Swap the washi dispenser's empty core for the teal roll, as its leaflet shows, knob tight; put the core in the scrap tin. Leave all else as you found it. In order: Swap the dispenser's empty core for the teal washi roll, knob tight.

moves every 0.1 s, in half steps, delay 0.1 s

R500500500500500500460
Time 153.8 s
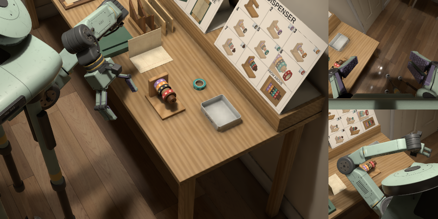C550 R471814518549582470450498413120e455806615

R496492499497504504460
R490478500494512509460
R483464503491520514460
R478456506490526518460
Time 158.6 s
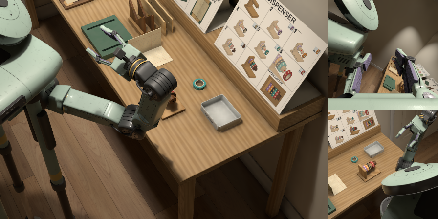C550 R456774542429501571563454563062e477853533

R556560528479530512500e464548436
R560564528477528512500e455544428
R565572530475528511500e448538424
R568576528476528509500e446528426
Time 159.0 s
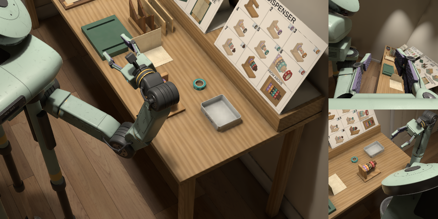C550 R468787549445507583579470554062e471863521

R570578526474528509500e446516432
R571580524474528509500e448506436
R571582523472526507500e447492438
R570586518470526506500e448484443
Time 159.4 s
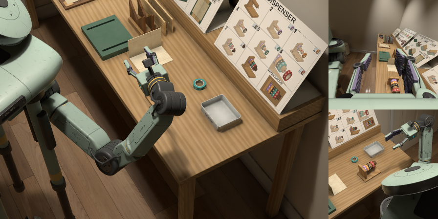C550 R483804554461520590590485542062e460867507

R569588514469524504500e450474447
R569590510467524501500e451460449
R567588503467524500500e458454457
R564586497467522500500e464454466
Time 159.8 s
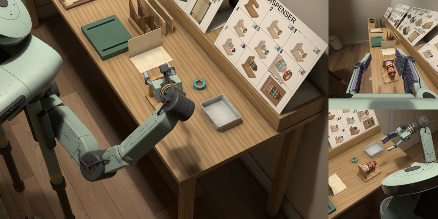C550 R498823557475540588596496529062e449862496

R561582492468520498500e474458476
R553574488470518498500
R541558488474514497500
R531544490480510496500
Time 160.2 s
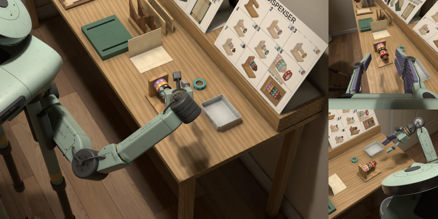C550 R509839555486558580599501516062e444855491

R520526494488506498500
R509510496494504499500
hold
hold
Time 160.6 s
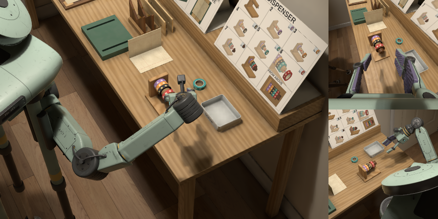C550 R513844554490564576599500513062e445854491

hold
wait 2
R501512506505498507478
R500524510511496516500
R501534515515494526500
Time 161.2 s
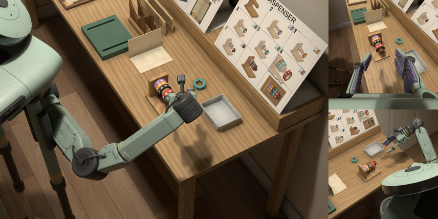C550 R513845554489563577599502513060e445854491

R501538516517494528500
R500542518518494530500
R501544516518494530500
R501542516518492530500
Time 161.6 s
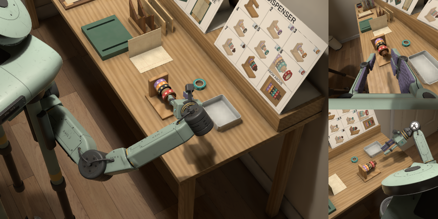C550 R513853558474550583596520518040e448862495

R501542516518492530500
R500542518518492530500
R502542519518494530500
R503540517518494530500
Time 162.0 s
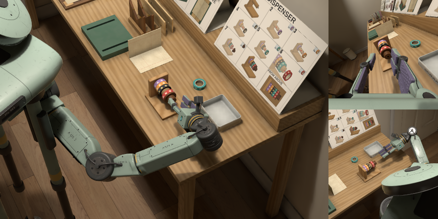C550 R513862561460531586589538527040e452872501

R501542516518494530500e509536524
R500540518516494530500
R498536520515494526500
R491526527511496516500
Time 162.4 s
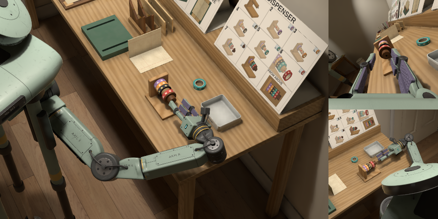C550 R513871565452509587577552537040e454880506

R483516535506498509500
R481508535
R483506531
R488502518
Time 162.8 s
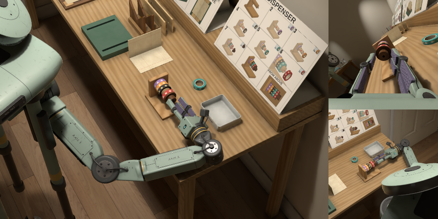C550 R510875572450500586571556542040e452887509

hold
hold
hold
hold
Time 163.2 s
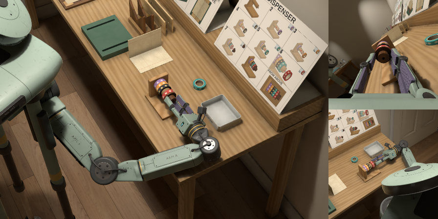C550 R509875574450500586571556542040e451888508

hold
hold
R500500502
R499500504500500500473
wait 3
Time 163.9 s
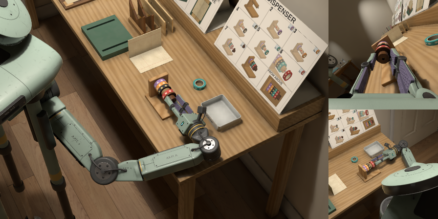C550 R509875574450500586571556542033e451888508

hold
hold
hold
hold
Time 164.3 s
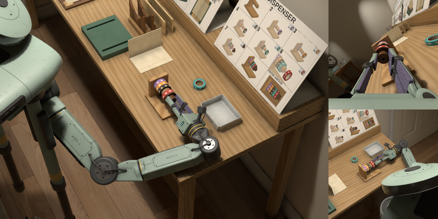C550 R509875574450500586571556542026e451888508

R500500500500500502512
R500500500497500504500
R500500500493500513500
R500500500478500540500
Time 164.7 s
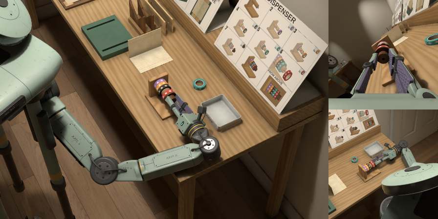C550 R509875574450500586571558541031e451888508

R500500498459500569500
R500500498450500584500e501460476
R500500500450500586500
R500500500450500588500
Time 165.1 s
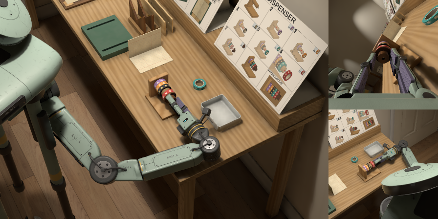C550 R509875574449500586538590522038e451883505

R500500500453500580481e502456482
R502500500472500545500
R500500500497500505500
R500500500522500462500
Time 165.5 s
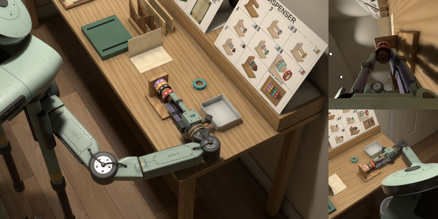C550 R509875574450500586487599492033e452875502

R500500500541500429500
R500502500550500416500
R500502500550500414500e498538518
R500502500550500412490
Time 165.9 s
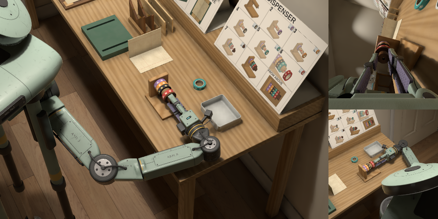C550 R509875574449500586528595516026e451882505

R500502500547500420511
R500500500528500451500
R500500502503500495500
R500498500478500538500
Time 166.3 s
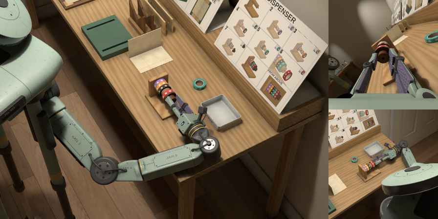C550 R509875574449500586570559541032e451888508

R500500500461500570500
R500500500452500586500e499460475
R500500500450500588500
R500500498450500586500
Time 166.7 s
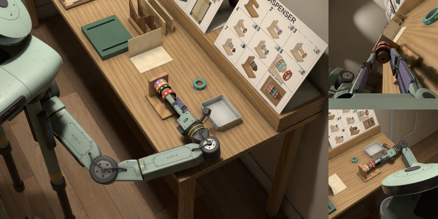C550 R509875574449499586537590523037e451883505

R500500500454500578482
R502500500472500547500
R500500500497500505500
R500500500522500462500
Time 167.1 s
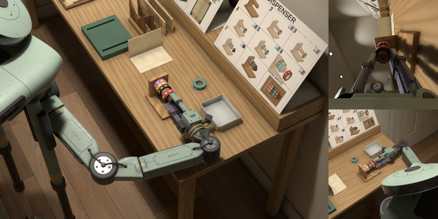C550 R509875574450500586487599492031e452876502

R500500500539500428500
R500502500548500416500e497536516
R500502500550500414500
R500502500550500412490
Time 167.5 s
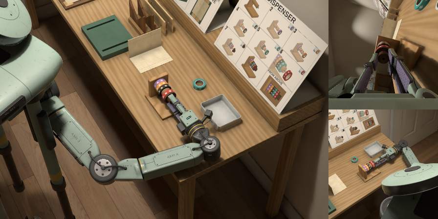C550 R509875574449500586528595516026e451881504

R500502500547500420512
R500502500528500453500
R500500502505500495500
R500498500478500538500
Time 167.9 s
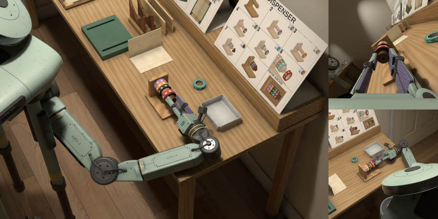C550 R509875574449500586570559541032e451888508

R500498500459500569500e498464477
R500500500450500586500
R500500500450500588500
R500500500450500588500
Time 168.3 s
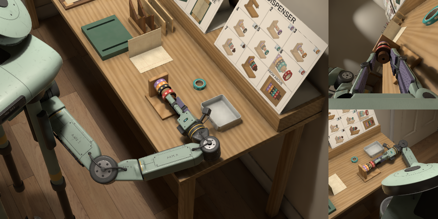C550 R509875574449500586538590522038e451883505

R500500498453500580481
R500500500472500545500
R502500500497500505500
R500500500522500462500
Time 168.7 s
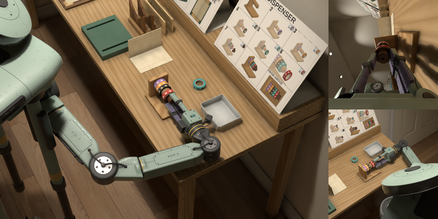C550 R509875574449500586487599492030e451876502

R500500500541500429500e498530512
R500500500550500416500
R500500500550500416500
R500500500550500412490
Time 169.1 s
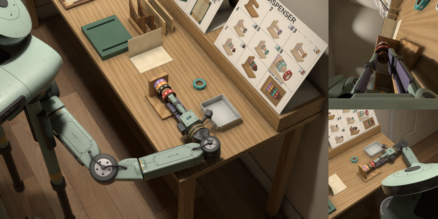C550 R509875574449500586528594517026e451881504

R500502500547500420512
R500502500528500453500
R500502500505502495500
R500500500478500538500e497480485
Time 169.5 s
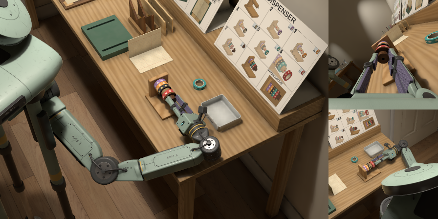C550 R509875574449500586570558541029e451888509

R500498500459500571500
R500498500452500584500
R500500500450500588500
R500500500450500586500e500454478
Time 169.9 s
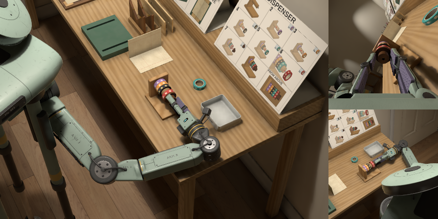C550 R509875574449500586538590522038e451883505

R500500498453500580481
R500500500472500547500
R500500500497500505500
R500500500522500462500
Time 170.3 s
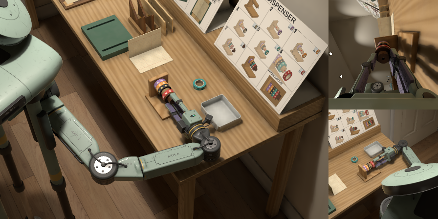C550 R509875574449500586487599492031e452875502

R500500500541500431500
R500500500550500414500
R500500500550500412500e498538520
R500500500550502412490
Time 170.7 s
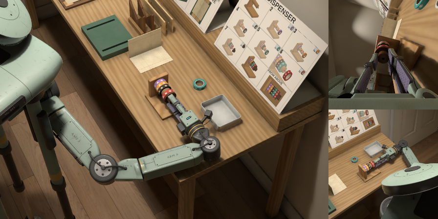C550 R509875574449500586528595516025e451882505

R500500500549500418512
R500500500528500453500
R500498500506500493500
R500498500478500538500
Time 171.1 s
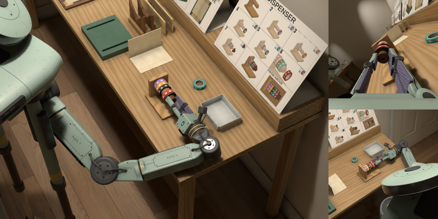C550 R509875574449500586570559541030e451888509

R500500500459500571500e498468477
R500500500450500586500
R500500500450500586500
R502500500450502586500
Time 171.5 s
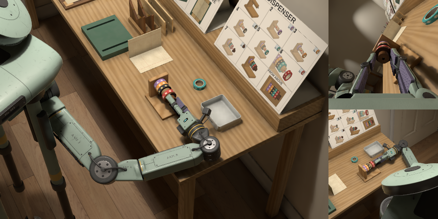C550 R509875574449500586537590522038e451883505

R502500498453502580481e500454480
R500500500474500546500
R500500500494500511500
hold
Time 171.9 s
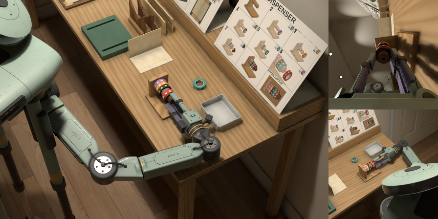C550 R509875574450500586487599493038e451875502

hold
hold
hold
hold
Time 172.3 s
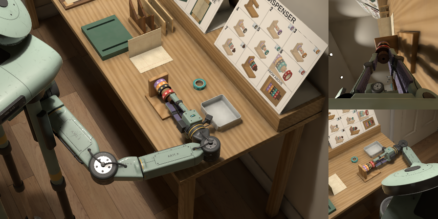C550 R509875574450500587487599493026e451875502

hold
R500502500522500464500
R500502500541500429490
R500502500550500414500
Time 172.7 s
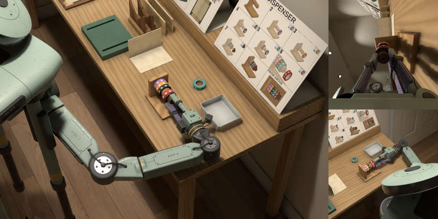C550 R509875574450500587497600498026e451877502

R500502500550500414500
R500502500550500412500
R500502500547500418512e500532520
R500502500526500454500
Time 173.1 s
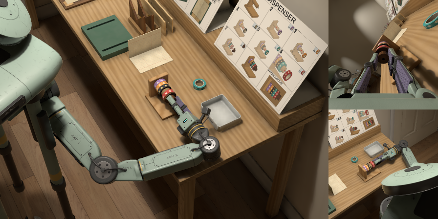C550 R509875574450500586556576533025e451886507

R500502500504500493500
R500502500478500538500
R500500500459500571500
R500500500450500586500
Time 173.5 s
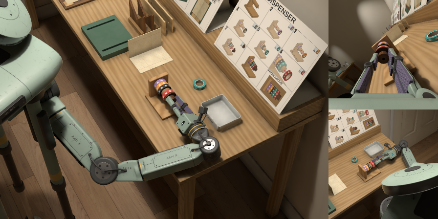C550 R509875574450500586563568537026e451887508

R500498500450500586500e503454476
R502500500450500586500
R500500500453500580481
R500500500472500547500
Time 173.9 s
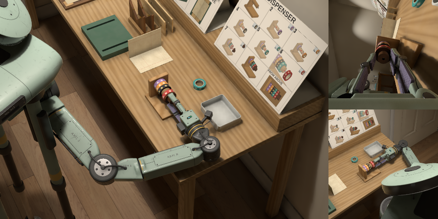C550 R509875574450500586507600504038e451878503

R500500500496500507500
R500500500522500462500
R500500500541500429500
R500500500548500416500e498538518
